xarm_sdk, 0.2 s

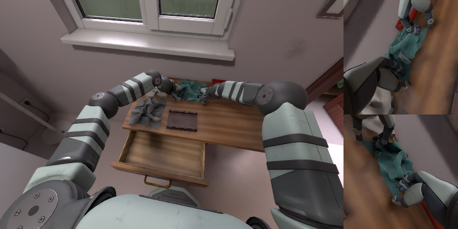R 665 -75 816, 1 1 -100, 95 30 2, 22, tips 12 22 104, 18 57 106, 3 56 105, -11 57 102. L 659 75 816, 2 0 -100, -91 42 -2, 22, tips 12 -22 105, 18 -57 105, 4 -57 106, -10 -57 102. Base. Head 10 55. Camera 127 13 1412, 56 10 -82, 17 -98 0
right.set_servo_cartesian([665.0, -75.4, 815.7, 179.1, -0.3, 107.7])
right.set_gripper_position(233)
right.move_thumb(12.3, 21.9, 104.2)
right.move_index(17.7, 56.7, 105.5)
right.move_middle(3.4, 56.5, 105.5)
right.move_ring(-10.6, 57.4, 102.1)
left.set_servo_cartesian([659.3, 75.4, 816.3, -178.8, 0.3, -115.1])
left.set_gripper_position(231)
left.move_thumb(12.2, -22.4, 104.7)
left.move_index(17.5, -56.7, 105.5)
left.move_middle(3.5, -57.2, 105.6)
left.move_ring(-10.5, -57.2, 102.1)
base.move(0.0, 0.0, 0.0)
head.move(10.0, 55.1)

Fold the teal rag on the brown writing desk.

right.set_servo_cartesian([671.2, -73.8, 814.1, 179.2, -0.3, 107.7])
right.set_gripper_position(235)
right.move_thumb(12.3, 21.6, 104.3)
right.move_index(17.7, 56.9, 105.6)
right.move_middle(3.4, 56.4, 105.5)
right.move_ring(-10.6, 57.3, 102.2)
left.set_servo_cartesian([666.2, 72.3, 815.8, -178.8, 0.4, -115.1])
left.move_thumb(12.3, -22.4, 104.7)
left.move_middle(3.4, -56.8, 105.0)
